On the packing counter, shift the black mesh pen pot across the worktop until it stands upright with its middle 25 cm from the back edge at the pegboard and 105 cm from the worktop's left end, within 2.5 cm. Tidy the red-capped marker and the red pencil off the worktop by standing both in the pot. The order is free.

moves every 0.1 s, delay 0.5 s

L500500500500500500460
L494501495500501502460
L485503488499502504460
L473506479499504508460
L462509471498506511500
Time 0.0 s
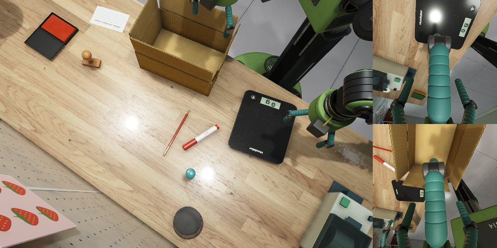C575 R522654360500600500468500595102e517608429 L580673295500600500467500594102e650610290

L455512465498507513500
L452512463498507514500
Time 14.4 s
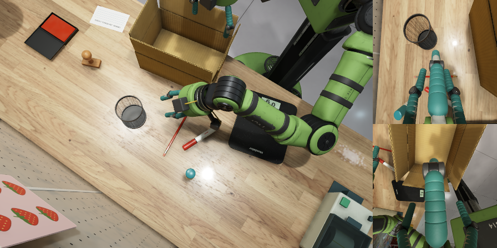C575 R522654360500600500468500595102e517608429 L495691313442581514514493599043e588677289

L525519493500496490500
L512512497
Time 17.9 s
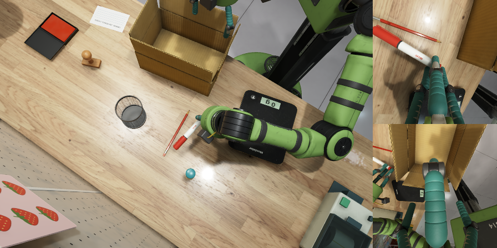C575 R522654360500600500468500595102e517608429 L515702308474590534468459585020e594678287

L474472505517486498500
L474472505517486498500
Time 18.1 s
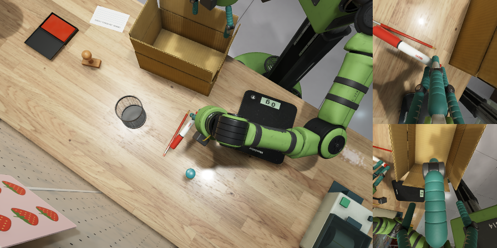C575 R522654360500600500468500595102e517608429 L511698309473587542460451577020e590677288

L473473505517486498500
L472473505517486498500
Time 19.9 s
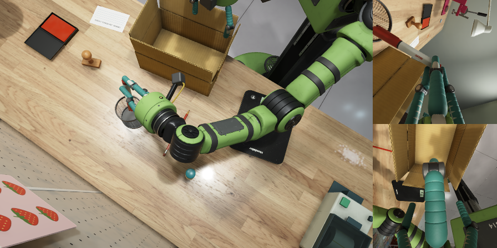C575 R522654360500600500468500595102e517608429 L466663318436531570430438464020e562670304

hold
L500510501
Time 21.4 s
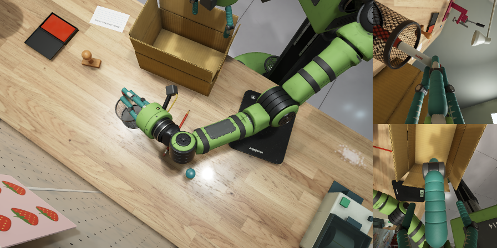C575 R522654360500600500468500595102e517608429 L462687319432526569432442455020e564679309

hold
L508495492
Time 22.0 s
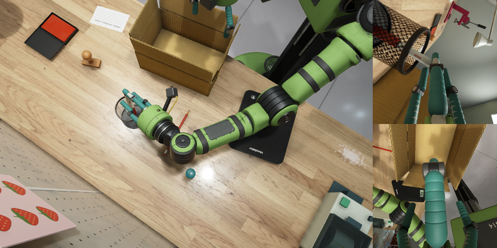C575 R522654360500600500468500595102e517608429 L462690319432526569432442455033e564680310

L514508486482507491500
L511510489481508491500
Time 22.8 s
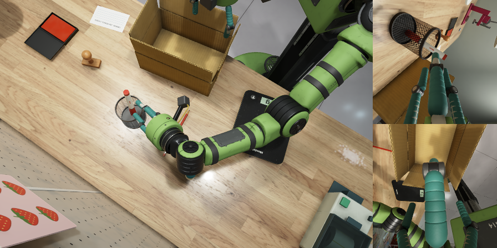C575 R522654360500600500468500595102e517608429 L472690309443551565422442477033e567673301

L512512487482509491500
L513512487482508491500
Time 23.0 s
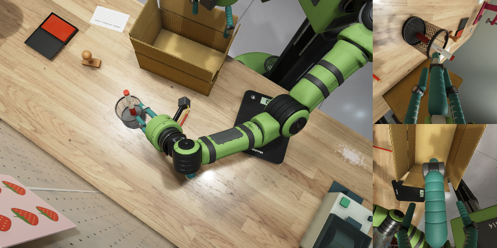C575 R522654360500600500468500595102e517608429 L474692307450562561417445488033e565670300

L513512486482508491500
L513511486482508491500
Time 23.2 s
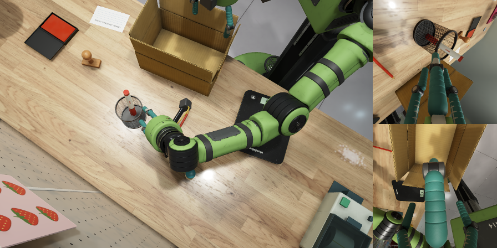C575 R522654360500600500468500595102e517608429 L476694305458572556413450499033e563666300

L512510487482508491500
L512509487482508491500
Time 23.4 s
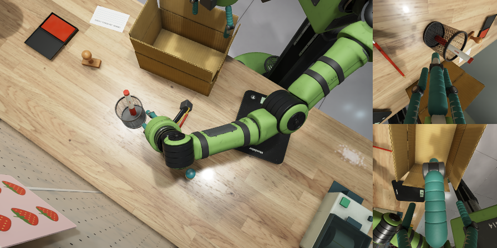C575 R522654360500600500468500595102e517608429 L478696303466580549411456509033e562663301

L511509487482508491500
L510510488483508491500
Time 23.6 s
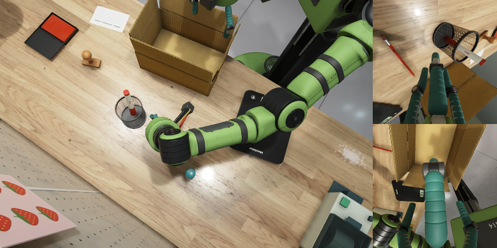C575 R522654360500600500468500595102e517608429 L481699301473587541409463519033e561661301

L509511490485508492500
L507513493488506494500
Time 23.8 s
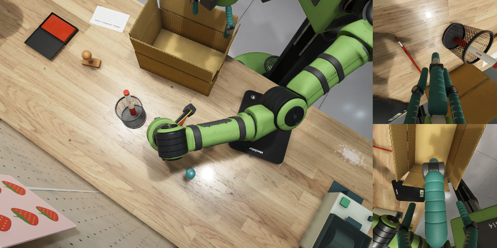C575 R522654360500600500468500595102e517608429 L483701298480592532408471527033e560659302

L505514495492504496500
L502510498
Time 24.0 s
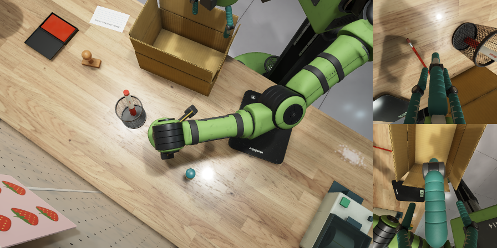C575 R522654360500600500468500595102e517608429 L485703296487597522409480535033e559659302

L501505499
hold
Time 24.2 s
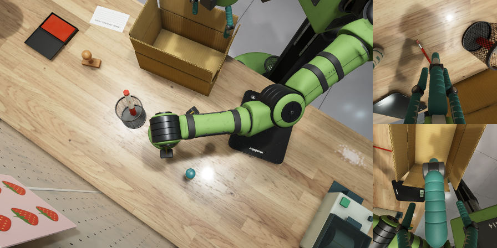C575 R522654360500600500468500595102e517608429 L487704293493599512410489542033e558658303

hold
hold
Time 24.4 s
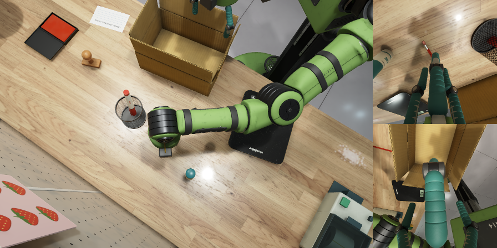C575 R522654360500600500468500595102e517608429 L489707292498600503411497546033e558658304

L500510499
L500520499
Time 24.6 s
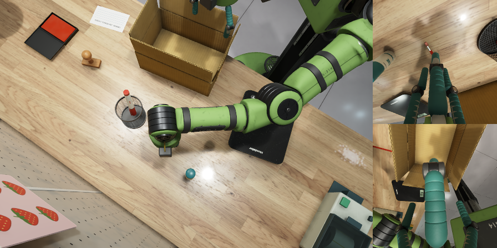C575 R522654360500600500468500595102e517608429 L489709291500600500412500548033e557659305

L500527499
L499525499
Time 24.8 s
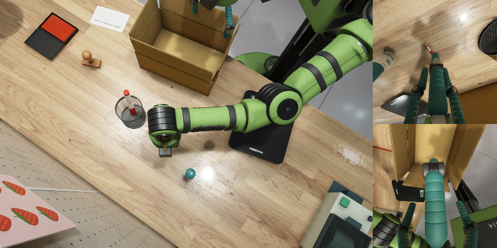C575 R522654360500600500468500595102e517608429 L489709291500600500412500548033e558660305

L500521499
L500515500499499500500
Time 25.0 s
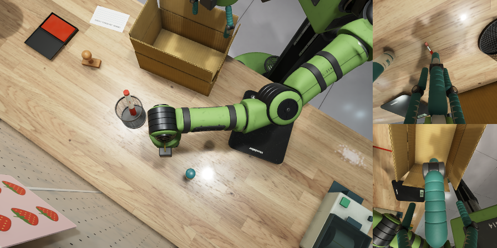C575 R522654360500600500468500595102e517608429 L489709291500600500412500548033e558660305

hold
L500503500
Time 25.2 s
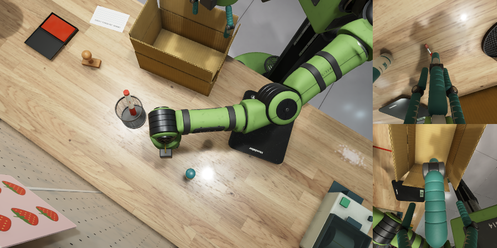C575 R522654360500600500468500595102e517608429 L489714291500600500412500548033e558661305

hold
L500501500500500500476
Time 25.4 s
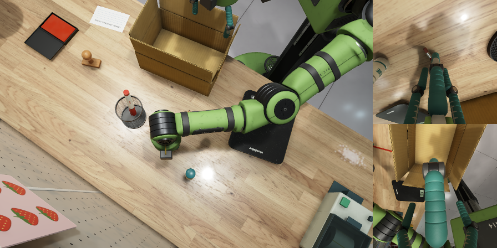C575 R522654360500600500468500595102e517608429 L489718291500600500412500548033e557663306

hold
hold
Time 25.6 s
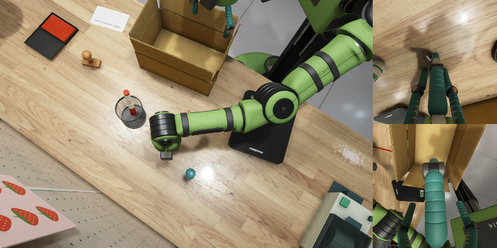C575 R522654360500600500468500595102e517608429 L489721291500600500412500547033e557664307

hold
hold
hold
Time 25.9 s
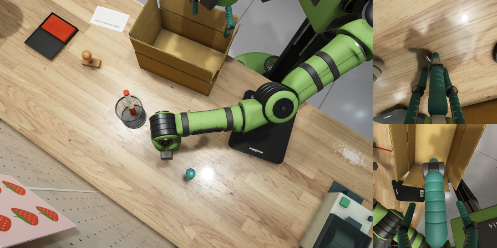C575 R522654360500600500468500595102e517608429 L489721291500600499412500547033e557664307

L498490501499502503495
L495479502498504506500
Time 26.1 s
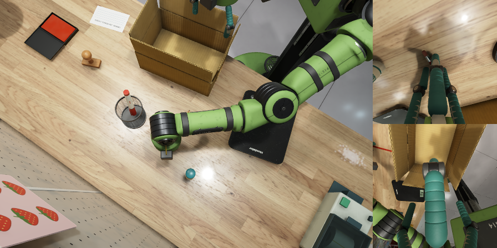C575 R522654360500600500468500595102e517608429 L489721291500600500412500547019e557664307

L492470504495506510500e515500482
L490469506493508513500e518501481
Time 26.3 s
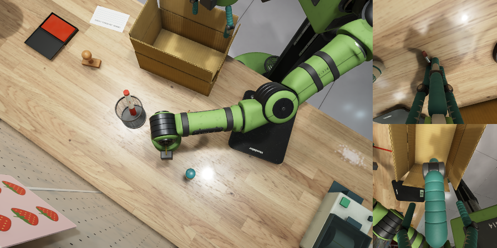C575 R522654360500600500468500595102e517608429 L489721291500600500412500547013e557664307

L489470507492509516500
L488472507491510517500
L487472507491510517500
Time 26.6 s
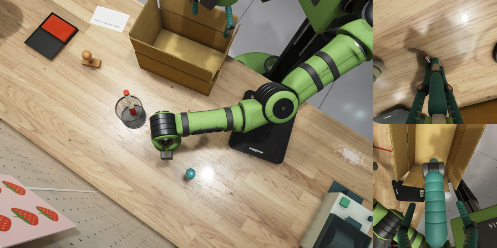C575 R522654360500600500468500595102e517608429 L489721291499600499412500547013e558664306

L486472508491510516500
L486472508491510516500
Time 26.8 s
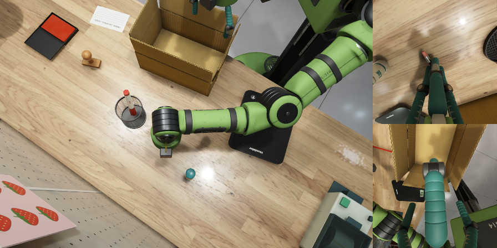C575 R522654360500600500468500595102e517608429 L488715291493600497414496550012e560664303

L486471508490510516500
L487470509490509517500
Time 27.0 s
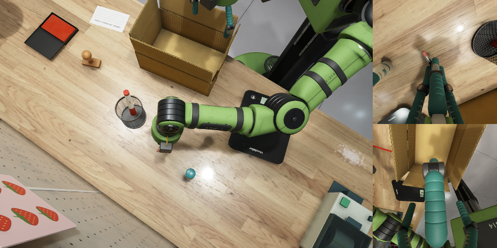C575 R522654360500600500468500595102e517608429 L486709293483598492418491556012e564665299

L487469509490509517500
L486468509490510517500
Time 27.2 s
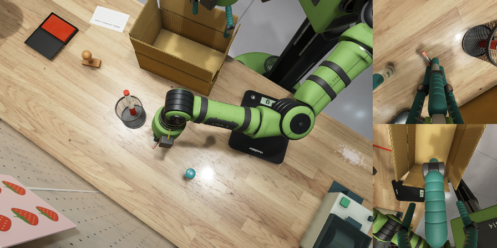C575 R522654360500600500468500595102e517608429 L483704294472595487423485562012e567666297

L485467509490510516500
L485466510491510516500e506496494
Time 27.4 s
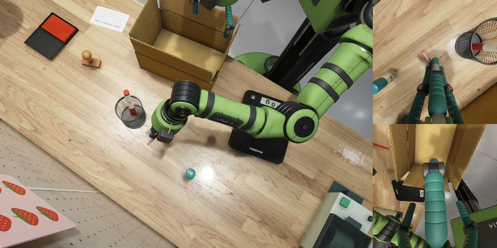C575 R522654360500600500468500595102e517608429 L481699295461591484428482567012e569666295

L485466510491510517500
L486468510491510517500
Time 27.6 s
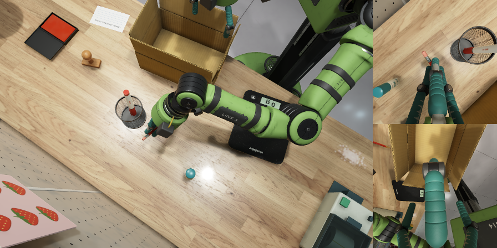C575 R522654360500600500468500595102e517608429 L478693297451585481435479573012e571666294

L486470510491510517500
L486473509491510517500
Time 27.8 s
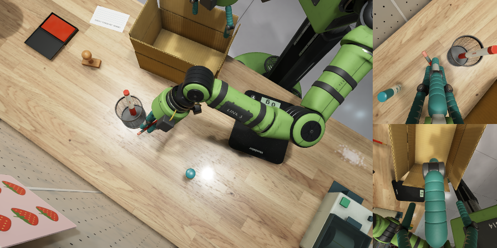C575 R522654360500600500468500595102e517608429 L476688299441578479442477578012e573666292

L485475509491510517500
L486479509490510517500
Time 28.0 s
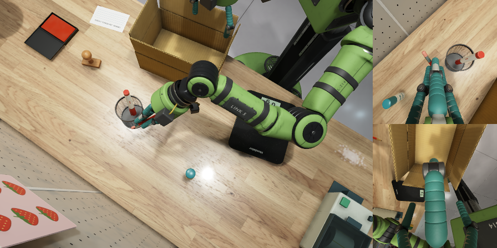C575 R522654360500600500468500595102e517608429 L473681300432570478449477583012e574666292

L486482509490509517500
L487487508490509517500
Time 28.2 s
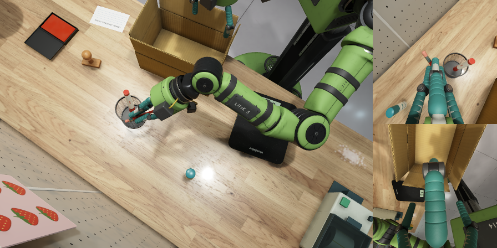C575 R522654360500600500468500595102e517608429 L470675302423561479458476587012e575665291

L487490508491509517500
L488495507491508516500
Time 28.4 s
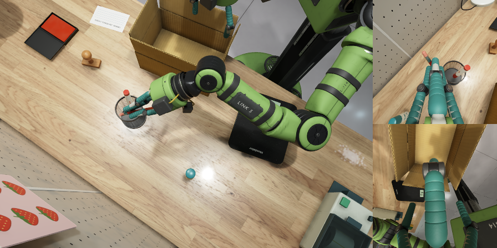C575 R522654360500600500468500595102e517608429 L468670304416551481466477591012e576666290

L489498506492507515500
L492503505493505512500
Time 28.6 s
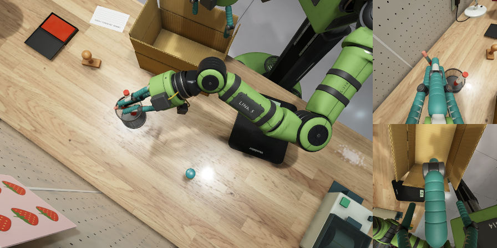C575 R522654360500600500468500595102e517608429 L465666306410540484474480594012e577667290

L495505503495503508500
L498505502
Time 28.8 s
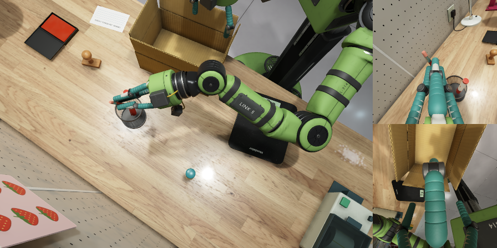C575 R522654360500600500468500595102e517608429 L462663307405529487482484597012e578669290

L499502500499501502500
hold
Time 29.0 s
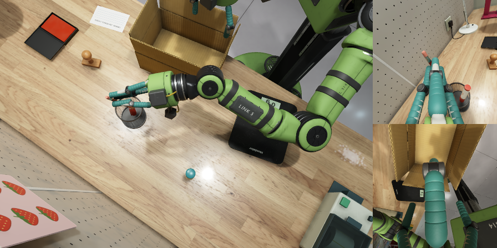C575 R522654360500600500468500595102e517608429 L460661309402519491488488599012e579671291

L500500500
hold
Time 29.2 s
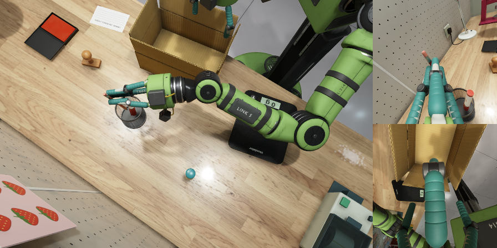C575 R522654360500600500468500595102e517608429 L458662310401508494494493600012e579676293

L500502500
L500510500501500500500
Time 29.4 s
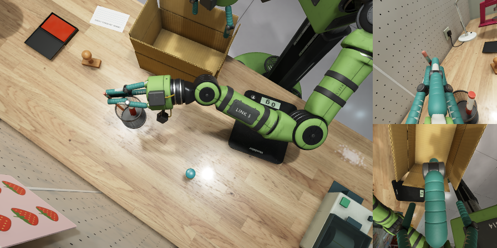C575 R522654360500600500468500595102e517608429 L458663310400506495494494600012e579676293

L499521499501500501500
L499533499501499503500e506522512
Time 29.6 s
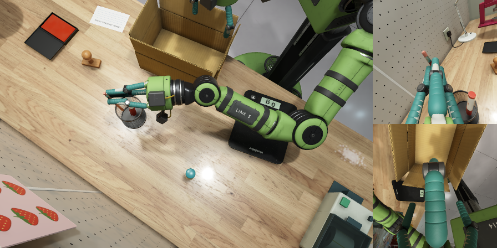C575 R522654360500600500468500595102e517608429 L458663310400506495495494600012e579677293

L498540498501499503500e507526516
L498540498e506526518
L498536498501500501500e505524517
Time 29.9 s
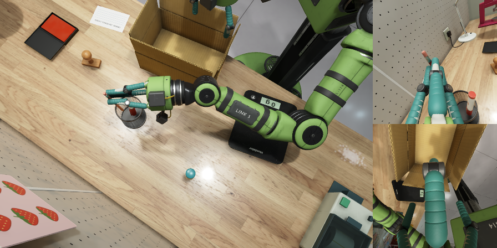C575 R522654360500600500468500595102e517608429 L458663310400506495495494600012e580677293

L499530499501500501500e504519515
L500525499
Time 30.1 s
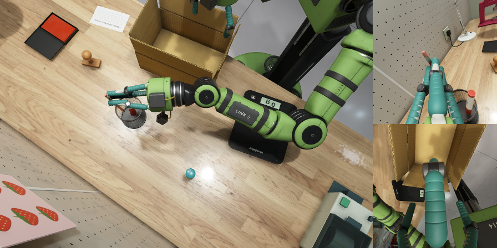C575 R522654360500600500468500595102e517608429 L457666310400505496495494600012e580679294

L500519499
L500515499500500500513
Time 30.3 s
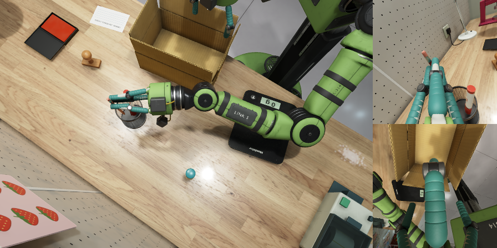C575 R522654360500600500468500595102e517608429 L457675309400503495495493600012e582686298

hold
L499503500
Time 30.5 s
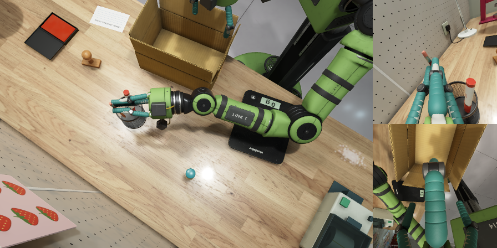C575 R522654360500600500468500595102e517608429 L457680309400503495495492600012e582688300

hold
hold
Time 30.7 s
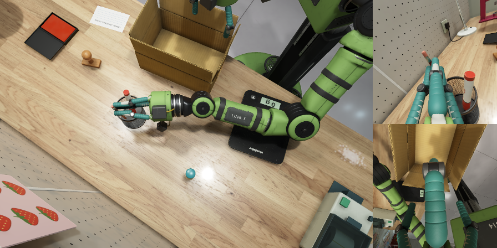C575 R522654360500600500468500595102e517608429 L457685309400502495495492600012e583691302

hold
L510496501
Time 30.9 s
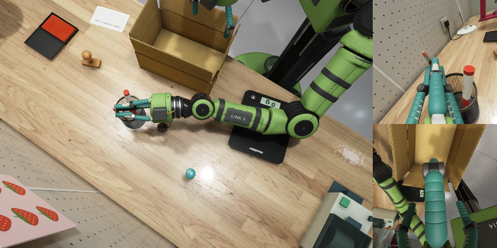C575 R522654360500600500468500595102e517608429 L457688309400502495495492600017e583692304

L521492500
L535486497
